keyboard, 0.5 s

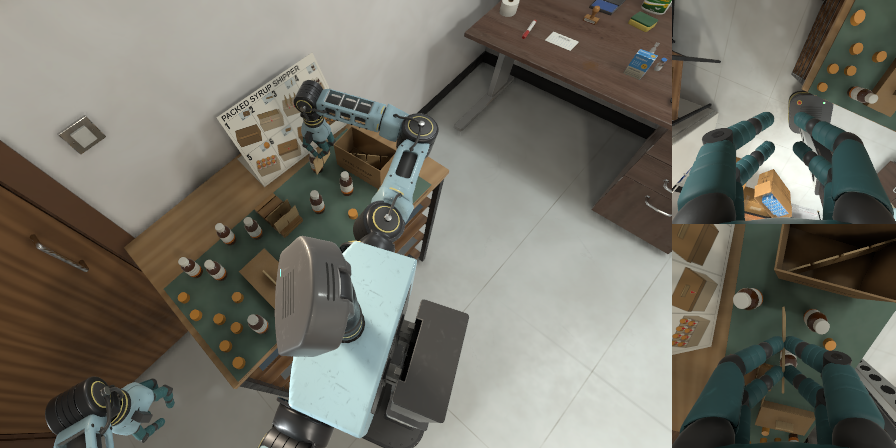R -160 930 762, -1 100 0, 90 1 -43, 0, tips 19 -7 131, 19 7 131, -19 6 131, -19 -8 130. L -474 819 20, 0 100 0, 37 0 93, 20, tips 19 18 131, 19 -18 131, -19 -18 131, -19 18 131. Base. Camera 1148, -11 88 47, 99 12 0

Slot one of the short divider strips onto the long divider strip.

R> d99 r5 w51 q10
